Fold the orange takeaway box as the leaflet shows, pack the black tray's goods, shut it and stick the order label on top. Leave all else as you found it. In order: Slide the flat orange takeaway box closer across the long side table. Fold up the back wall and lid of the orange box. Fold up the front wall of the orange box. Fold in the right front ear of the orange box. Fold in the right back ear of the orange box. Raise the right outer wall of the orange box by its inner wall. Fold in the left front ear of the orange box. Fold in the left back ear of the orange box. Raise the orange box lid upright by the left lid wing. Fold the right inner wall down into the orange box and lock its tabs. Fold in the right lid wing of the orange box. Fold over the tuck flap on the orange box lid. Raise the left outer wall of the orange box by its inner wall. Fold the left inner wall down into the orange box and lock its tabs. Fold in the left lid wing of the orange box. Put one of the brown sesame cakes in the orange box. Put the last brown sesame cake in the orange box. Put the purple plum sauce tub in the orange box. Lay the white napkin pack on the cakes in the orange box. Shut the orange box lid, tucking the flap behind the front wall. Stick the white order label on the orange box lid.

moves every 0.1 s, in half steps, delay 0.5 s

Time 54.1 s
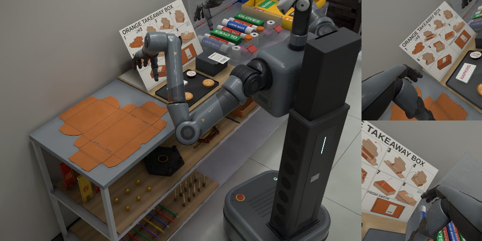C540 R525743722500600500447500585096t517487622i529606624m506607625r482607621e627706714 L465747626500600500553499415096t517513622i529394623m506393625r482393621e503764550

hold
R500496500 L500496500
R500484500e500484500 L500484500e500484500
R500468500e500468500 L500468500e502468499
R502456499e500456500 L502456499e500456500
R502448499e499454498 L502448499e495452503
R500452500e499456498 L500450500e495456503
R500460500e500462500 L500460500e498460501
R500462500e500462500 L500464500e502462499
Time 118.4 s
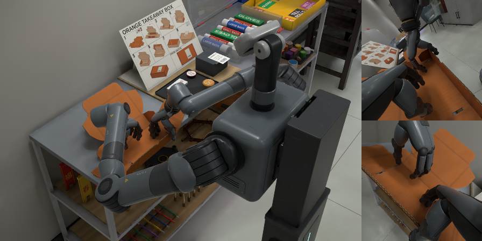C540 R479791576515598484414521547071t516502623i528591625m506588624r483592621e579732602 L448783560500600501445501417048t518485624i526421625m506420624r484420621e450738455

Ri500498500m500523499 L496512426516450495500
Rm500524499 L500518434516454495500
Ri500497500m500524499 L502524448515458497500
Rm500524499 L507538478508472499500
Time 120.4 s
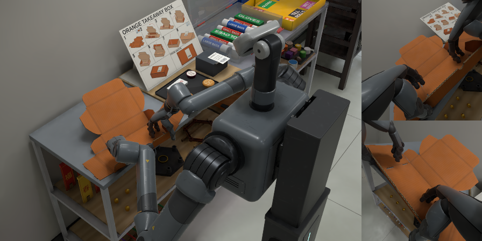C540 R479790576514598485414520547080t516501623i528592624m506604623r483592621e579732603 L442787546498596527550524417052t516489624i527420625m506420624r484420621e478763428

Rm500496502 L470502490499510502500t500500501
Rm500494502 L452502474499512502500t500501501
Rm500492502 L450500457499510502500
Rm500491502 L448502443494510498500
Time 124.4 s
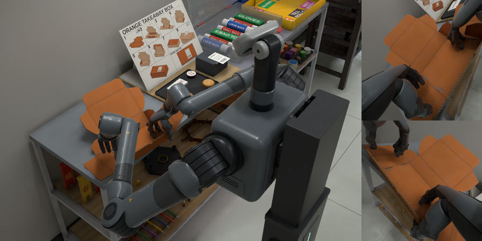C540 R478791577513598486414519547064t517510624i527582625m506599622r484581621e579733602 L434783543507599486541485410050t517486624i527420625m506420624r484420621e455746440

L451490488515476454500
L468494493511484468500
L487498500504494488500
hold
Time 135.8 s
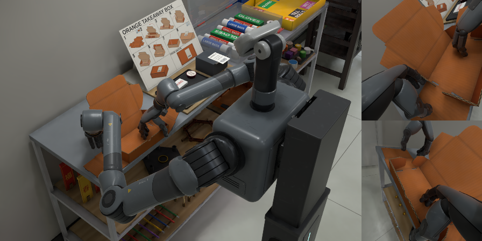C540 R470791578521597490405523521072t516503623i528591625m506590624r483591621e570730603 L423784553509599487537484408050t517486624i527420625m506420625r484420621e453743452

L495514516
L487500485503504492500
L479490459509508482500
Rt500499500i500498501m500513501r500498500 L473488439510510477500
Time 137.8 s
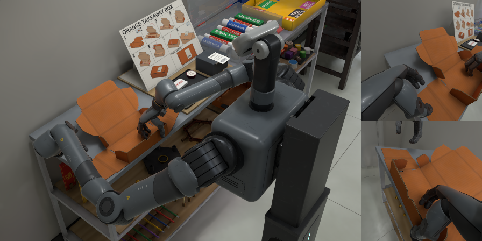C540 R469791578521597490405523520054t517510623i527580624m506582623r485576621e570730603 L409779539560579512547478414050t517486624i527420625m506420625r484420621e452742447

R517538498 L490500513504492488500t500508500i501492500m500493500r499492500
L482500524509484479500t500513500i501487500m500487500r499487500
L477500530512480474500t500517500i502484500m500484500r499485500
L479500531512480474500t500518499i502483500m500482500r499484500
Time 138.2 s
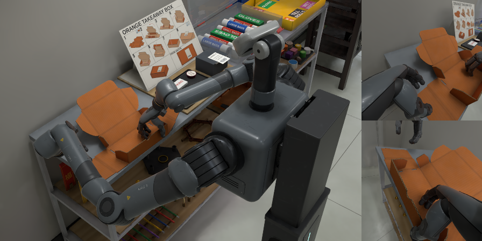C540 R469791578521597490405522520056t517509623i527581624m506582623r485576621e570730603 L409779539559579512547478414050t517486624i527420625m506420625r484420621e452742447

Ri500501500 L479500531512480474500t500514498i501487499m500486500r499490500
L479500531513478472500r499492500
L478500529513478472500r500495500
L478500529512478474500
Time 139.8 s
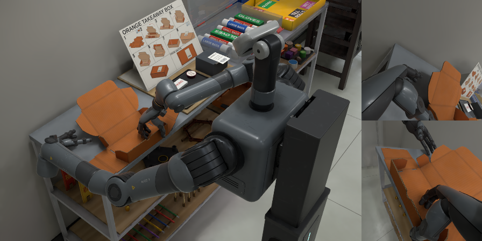C540 R469791578521597490405522520057t518508623i527581624m506582623r485576621e570730603 L401779563572518567568467435096t517512622i529395624m506394625r482394621e456744467

L540502550500508500500
L538504542500508500500
L534506518503508500500
L534508495506508502500e511522476
L531510476507506500500
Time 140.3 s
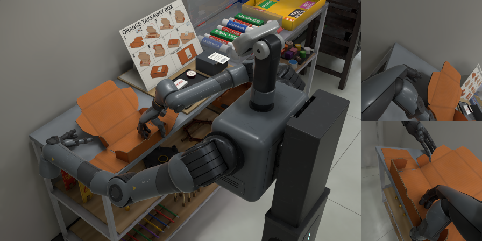C540 R469791578521597490405522520057t518508623i527581624m506582623r485576621e570730603 L402780565572517567568467435096t517512622i529395624m506394625r482394621e457745468

L531510466510506500500
L532510464510506500500
L531510466509508502500
L528512466512508504500
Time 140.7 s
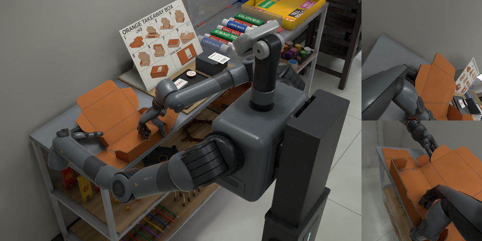C540 R469791578521597490405522520057t518508623i527581624m506582623r485576621e570730603 L411780572577516562564468430096t517512622i529395624m506394625r482394621e459746471

L527514468515506507500
L528516473520504510500
L525518481522502514500
L521516496516500512500
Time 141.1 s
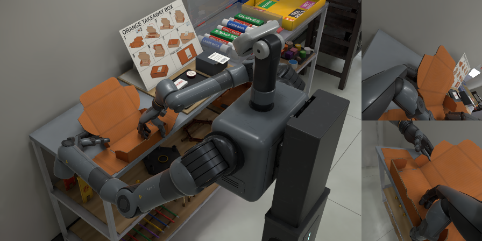C540 R469791578521597490405522520057t518508623i527581624m506582623r485576621e570730603 L418781565579513560561474425096t517512622i529395624m506394625r482394621e463754462

L518510509510500507500i500502501
L515504514
L512500514
L506492509497502498500
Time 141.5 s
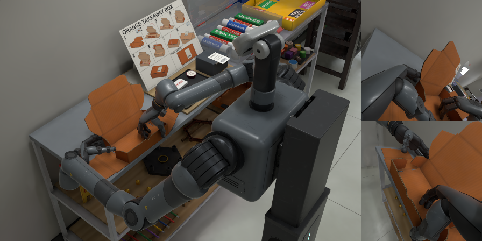C540 R469791578521597490405522520057t518508623i527581624m506582623r485576621e570730603 L425783558581511558559486420096t517512622i529394623m506394625r482394621e468759455

L504484505495502496500
L506484505494500495500
L514492505i500502501
L512504507500500500500
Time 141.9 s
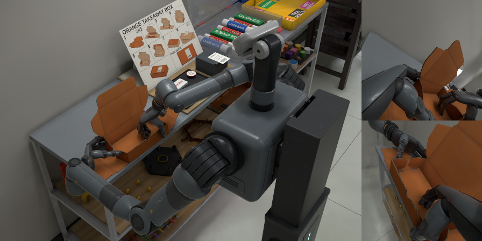C540 R469791578521597490405522520057t518507623i527580624m506582623r485576621e570730603 L429785558580511559560497420096t517512622i529394624m506394625r482394621e472762455

L508516506503500502500
L504520505506500505500
L502522504508502506500
L500520503506502505500
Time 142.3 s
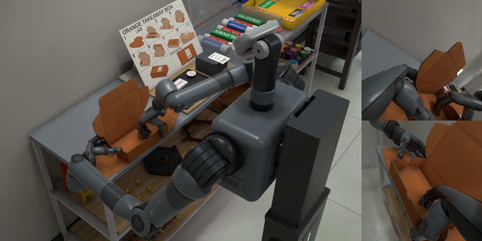C540 R469791578521597490405522520057t518507623i527580624m506582623r485576621e570730603 L430782559580511558559493420096t517512622i529394624m506394625r482394621e473762453

Rt499499500i500505501m500503501r500503500 Lt493500500
Rt499496500i501510501m500509501r499515500
Rt500498500i501508501m500507502r499511500 Lt490501499
Rt500496500i501512501m500511502r499510500 Lt488501499i500499500
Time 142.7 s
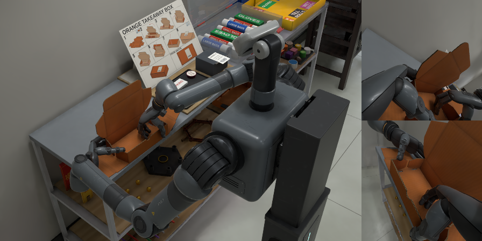C540 R469791578521597490405522520057t518507623i527581624m506582623r485576621e570730603 L432783559580511559560496420096t519513622i529395624m506394625r482394621e474763454

R511540498i501512500m500511502r499507500 L499512502t487502499
Ri501514500m500511502r499507500 Lt485502498
R510538500i501514500m500512502r499507499 Lt485502498
Ri501515499m500512502 Lt485503497
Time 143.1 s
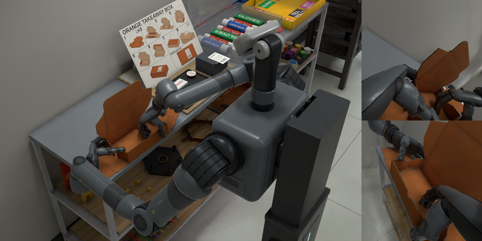C540 R469791578521597490405522520059t517507623i527581624m506583623r484581621e570730603 L432784560580511559559499419096t524511623i529396624m506394625r482394621e474763455

Ri501515499m500512502 Lt484503497
R506536499i502516498m500512502r500499500 Lt484504497
R507528498i502517498r500497501 Lt484504497
R509518494i502517498m500512502 Lt483504496
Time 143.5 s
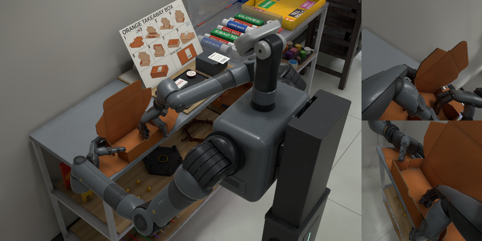C540 R470791578520597490405522520066t517503623i527585624m506586623r484589621e570730603 L433784560580511559559498419096t522510623i529394624m506394625r482394621e474763455

R513504490i501514498
R512484487i501506499m500510502r500499500 Lt482503496
R508456486i499492501m500506501
R501448496i499488501m500497500 Lt481501497
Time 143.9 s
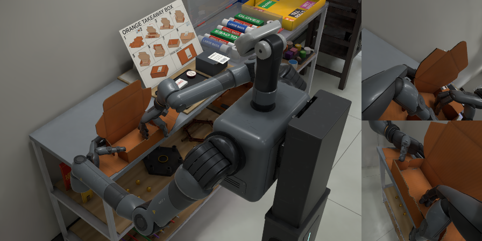C540 R471791578521597490405522520069t517503623i527587625m506589623r483594620e571730603 L433783560580510558559498419096t520510623i529394624m506394625r482394621e474763455

R498470499i499489501m500491499
Rm500491499 Li500502501
hold
Lt482501497
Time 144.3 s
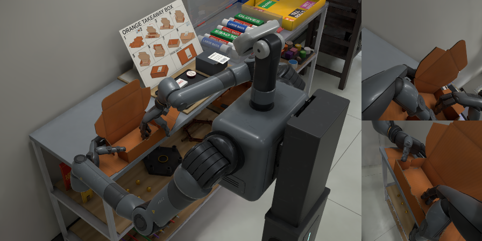C540 R473789576524596489406526520083t517502623i529604623m506600626r483591621e571729603 L433784561580510559559497419096t520513622i529394624m506394625r482394621e474763455

R504490511501494508500t500506500i499494500m500496500r500495500 Lt482500497
R515466537507484528500t500512500i499488500m500491500r501490500
R524448558510476540500t500513500i499487500m500488500r501488500
R527444563510472546500t500512500i499487500m500488500r501488500
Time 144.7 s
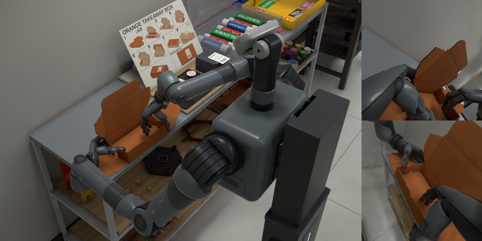C540 R474782575525596488406527520074t517502623i528592624m506593625r483591621e571726605 L433783560580510559559497419096t519513622i529394624m506394625r482394621e474763455

R527450563508470546500t500510500i499488500m500488500r501488500e606446500 Lt482500497
R530466563503468542500t500509500i499490500m500488500r501489500 Li500500499
R531484559498470536500t500508500i500495500m500495500r500495500 Lt482499497
R530500550494474528500t500502500i500497500m500494500r500496500
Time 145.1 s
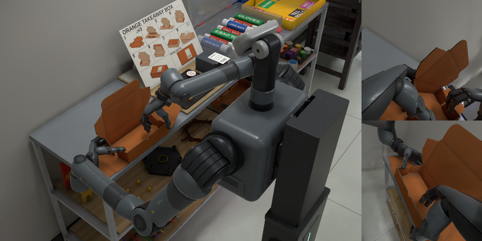C540 R475778579517598491403518515063t517507623i527586624m506588625r484586621e578724606 L432783560580510559559497420096t519513622i529395624m506394625r482394621e474763455

R524508544494478521500t500503500m500497500 Lt482500497i500498499
R521512541494480518500i500498500m500498500e518500493 Lt482501496
R521514541493478520500t501514497i499492498m500496498e518542489 Lt482502496i500497499
R527516543492472524500t500503500i500499500m500499500e519578482
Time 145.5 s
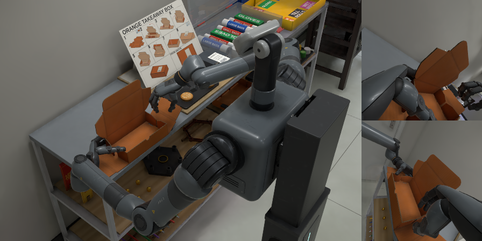C540 R480767592485599497401484493034t517521623i526570625m506573625r485571621e600713606 L433783560580510559559497420096t519513622i529396624m506394625r482394621e474763455

R531516551492470527500t500499500i500502500e510594477 Li500496499
R534524554491470526500 Lt482501497
R534532551490472523500m500501500 Lt482500496
R528542539493482515500
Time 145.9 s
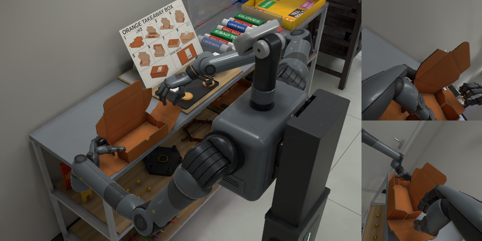C540 R486768602468594489409466477026t517525624i525567625m506568625r486568621e608706604 L433783560580510559559497420096t519513621i529397624m506394625r482394621e474763455

R519550527
R507552510500498500500 Lt482501497i500501500
R494544495500498500500
R482522484499496502500 Li500502501
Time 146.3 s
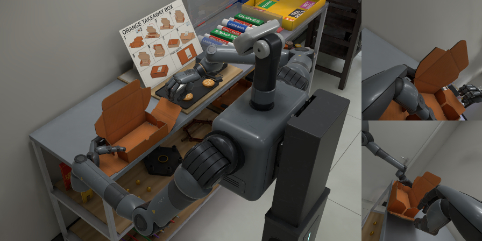C540 R493771613454585476424448462022t517528623i525566624m506567625r486568621e610724600 L433783561580510559560497420096t519513621i529393623m506394625r482394621e474763455

R473496477498492503500e484502505
R468476473498488503500
R466464472499486502500 Li500503501
R464466468498484499500
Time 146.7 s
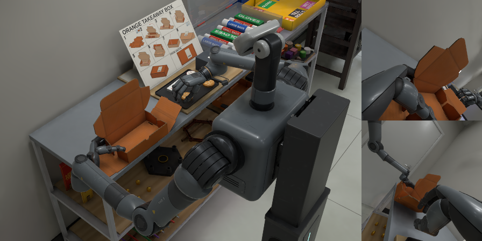C540 R498780619449581469431441458024t517527623i525567624m506567625r486567621e606733598 L433784561580510559560497420096t519513621i529393623m506394625r482394621e474763455

R461474465498482499500
R458484463500484500500 Li500501500
R456496462500486500500
R458504463500490500500
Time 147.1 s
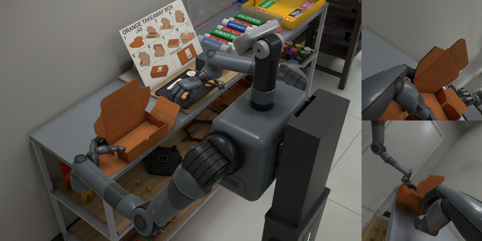C540 R493780614449579465435439455024t517527623i525567624m506567625r486567621e602735598 L433783561580510559559497420096t519514621i529393623m506394625r482394621e474763455

R461510465e474504501 Li500501500
R465516466501498498500 Li500502501
R467518470502500497500 Li500504501
R468520476509500492500 Li499505502
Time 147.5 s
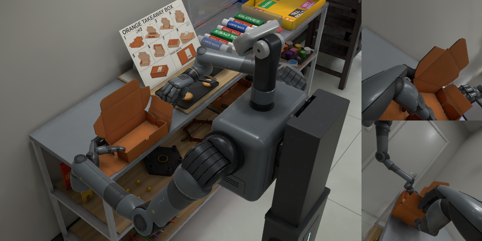C540 R485774606454579459441438448024t517527623i525567624m506567624r486567621e595735600 L433783561580510559559497420096t519514621i529395624m506394625r482394621e474763455

R467520477518500483500i500502501 Lt482500497i499506501
R469524481526500472500
R471524488532500464500i500504502 Li500505501
R478524496536502462500i500504502
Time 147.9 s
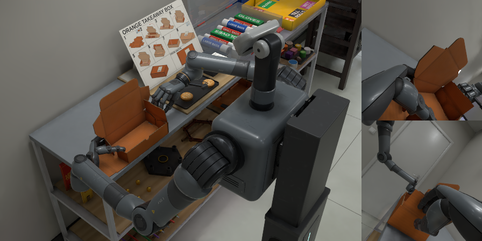C540 R478775599456579457444439445024t517527623i525567624m506567624r486567621e588737600 L433783561580510559559497419096t519513621i529396624m506394625r482394621e474763455

R483530499535502464500i500501500 Li500505501
R488534503531504469500m500501502e462468511
R490536507525504474500i500499499e468478506 Li499505501
R494536508517504481500i500499500e474490501
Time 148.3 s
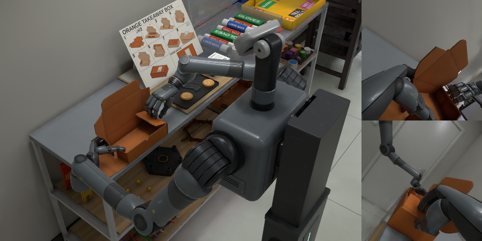C540 R472779594467588466437453438022t517527623i525565624m506567624r486567621e583734602 L433783560580510559559497420096t519514621i528400625m506394625r482394621e474763455

R495532506511504488500t500501501 Li499506501
R498522506506504495500 Li499507502
R501510506502502497500m500498500 L500518497i499507502
Li499507502
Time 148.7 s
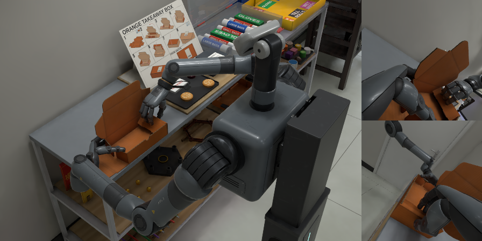C540 R469784594490599490429486431026t517526623i525568625m506568625r486567621e575726605 L433783560580510559559497419096t519514621i528401625m506394625r482394621e474763455

Rt500500499m500498499r500499499
L501518496t483498498i499506501
Rr500498499 Li500505501
R497502500t500501500i500498500m500498499r500499500
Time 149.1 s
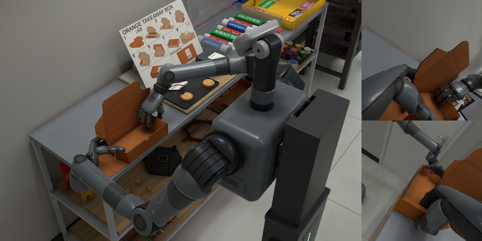C540 R469790595499600500427499432024t517527624i525567625m506568625r486568621e571725605 L432783560580510559559497419096t519515620i528402625m506394625r482394621e474763455

R496504502t500504501i499494500m500499500r500501500 Li500503500
R498506503
R500506507t500505500i500499500 L501518496t483498498i500503500
R500506507
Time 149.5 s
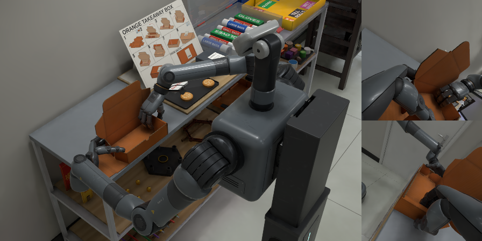C540 R469790595500600500426500432024t517527624i525567625m506567625r486568621e571725605 L432783560580510559559497420096t518516620i528403626m506394625r482394621e474763455

R498508506t501512496i499491497m500496498r500499500 Li500504501
R498508506t503526489i498482494m500491497r500497500 Li499505502
Rt505538480i498475490m500487495r500495499 L499512494496498499500
Rr500495499 L498504496483498489500i500505501
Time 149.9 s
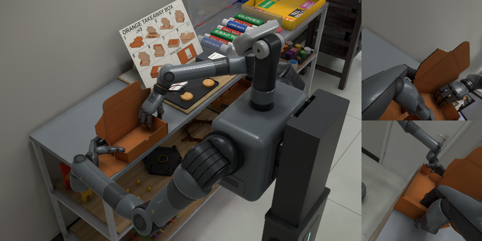C540 R469791595500600500426500432019t517529624i525564625m506567625r485568621e571725605 L432783560580510559559497419096t519516620i528403626m506394625r482394621e474763455

Ri498479490r500495499 L496496499476500482500i500504500
Rm500491496 L491480506475500481500t505498503i500497499e474482488
L494486505482500487500t513498504i501491498e477484490
Rr500496499 Lt513498504i501490498e490492497
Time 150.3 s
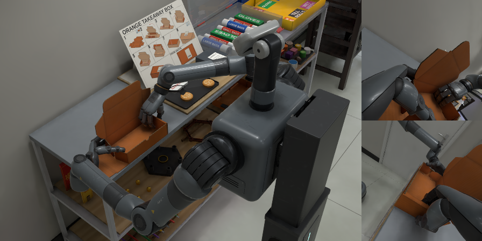C540 R469792597501600500426501433007t517537622i525558624m506563623r486568621e571726605 L432783560581510558559497419096t519516620i528402626m506394625r482394621e474763455

L499500502t508500501i501493498
hold
R500502500
hold
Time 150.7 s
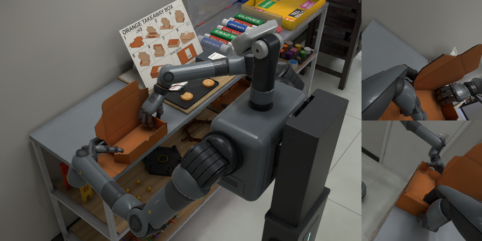C540 R469792597500600500426500432003t516540621i525558624m506561623r486565620e571726605 L431782560581511557558475422096t503514619i528406626m506394625r482394621e471761452

L501500498i500497499
R503500500 L502498497
hold
hold
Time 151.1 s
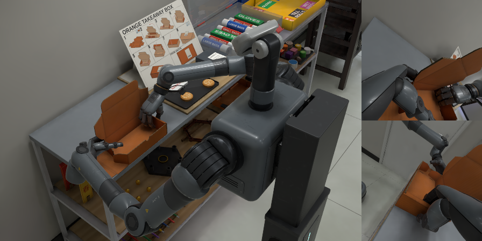C540 R469792596500600500426500432003t516540621i525558624m506561623r486565620e571726605 L431781561582510557557472423096t516512622i529397625m506394625r482394621e469760451

L496500495499500502500t500497501i500501500
L470498470496502505500t500492502i499506501m500505500r500505500
L444496445494504511500t500487501i499511500m500511499r501511500
Rt507531483m500490496r500495499 L439494431496504515500t500494501m500511500r501511500
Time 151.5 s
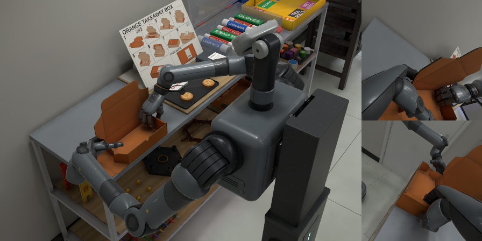C540 R469792596500600500426500432003t516540621i525558624m506561623r486564620e571726605 L431781561582510557557472423096t517512622i529396624m506394625r482394621e469760451

L455492428500504520500t500496500m500505500r500504500
L499484429503506532500t500498500m500504500r500504500
L544474436506506542500t500495500i500501500m500501500
L582464449504508548500t500482501i499509501m500506500
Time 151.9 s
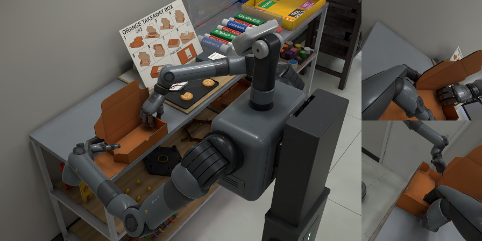C540 R469792596500600500426500432003t516540621i525558624m506561623r486564620e571726605 L427781556582514556557472423092t517507624i528402626m506396625r482397621e468760450

L603458470500510550500t500499500i500501500m500501500
L610464508496510552500t500503499i500498500m500501500
L603470543496510552500
L596476568496512552500t500504499
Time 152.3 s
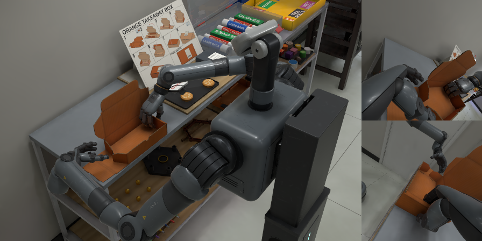C540 R469792597500600500426500432003t517539621i525558624m506561623r486564620e571726605 L422779541579530553559484421077t517500624i528408624m506405625r483405621e466757441

Ri498479491m500490495r500495498 L592482580496510552500
L591488585497508550500
L594494584496504548500
L597504584498500546500e537542576
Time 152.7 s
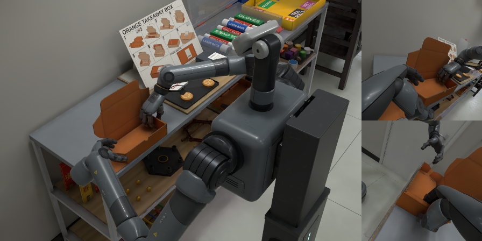C540 R469792596500600500426500432003t517539621i525558624m506561623r486563620e571726605 L443772537564559548556506418072t517496624i528409625m506408625r483407621e477759423

L598514582499496542500
L598518579499494537500
L589522575501494536500
L564532561501496526500
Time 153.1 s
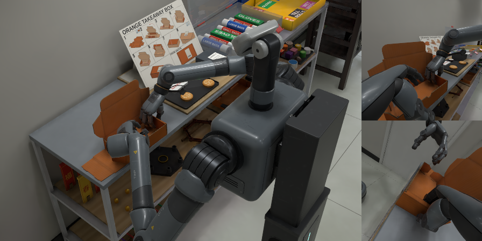C540 R469792596500600500426500432003t517539621i524558624m506561623r486563620e571726605 L462770555540581542545522413074t517499623i528408625m506408625r483407621e477762429

L537538543500498513500
L516528522501500506500
hold
hold
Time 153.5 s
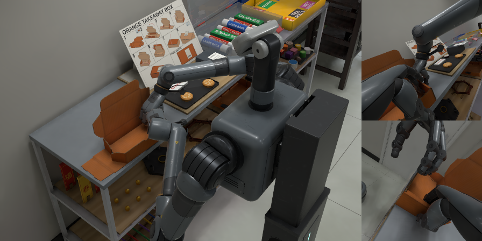C540 R469792596501600500426500432003t517539621i524558624m506560623r486563620e571726605 L482773572514590541539533414074t517499623i528408625m506408625r483407621e486770446

hold
Rt505531484
hold
L498500499
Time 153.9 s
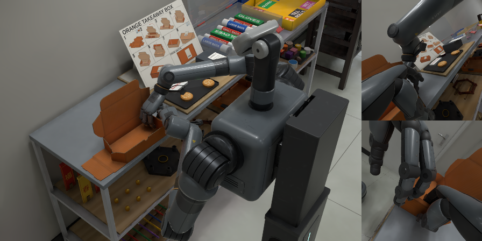C540 R469792597501600500426500432003t517539622i524558624m506560623r486562620e571726605 L490780580504591541537537415074t517499623i528408625m506408625r483407621e494773455

L496500499
hold
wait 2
Rt504525489i499483493m500492496r500497499 L498510499
Rt503518493i499487495m500494497r500498499 L497522498500502500500
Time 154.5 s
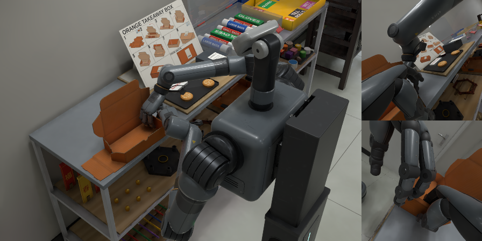C540 R469792596501600500426500432003t517539622i524558624m506560623r486562620e571726605 L489780580504591541537537415074t517499623i528408625m506408625r483407621e494773454

Rt502510497i499492497m500496498r500499499 L496528495
R500502500t502506498i500495498m500498498r500499500 L496528495
Rt501504499i500496499m500499499r500501500 L494534495498502499500
Rt501503499i500497499 L492540497r500503500
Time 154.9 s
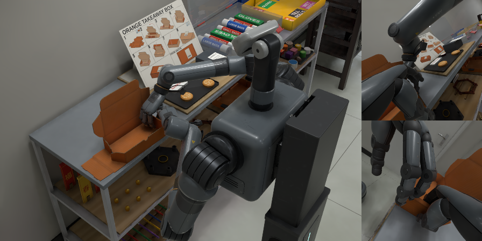C540 R469792596501600500426500432003t517539622i524558624m506560623r486562620e571726605 L489780580504591541537537415074t517499623i528408625m506408625r483407621e494772454

Rt501502499i500498499m500499500r500501500 Lr501506501
Rt500503499i500496499r500501501 Lr501509502
Ri500497499r500502501 L498528503r501512503
Rt501503500r500501501 Lr501513503
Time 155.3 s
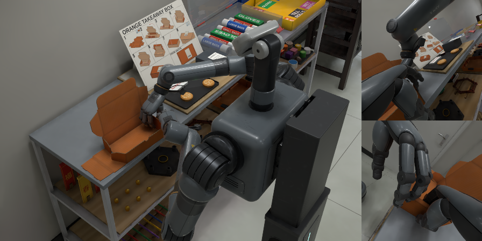C540 R469792596500600500426500432005t517538622i525558624m506561623r486563620e571726605 L488783579503590543535539415074t517499623i528408625m506408625r483404620e494773452

Rt501502500m500500501 Lr501515503
L499526502r502516502
Ri500498499 Lr502518502
R498498503t500501500i500499500m500500499 Lr502519502
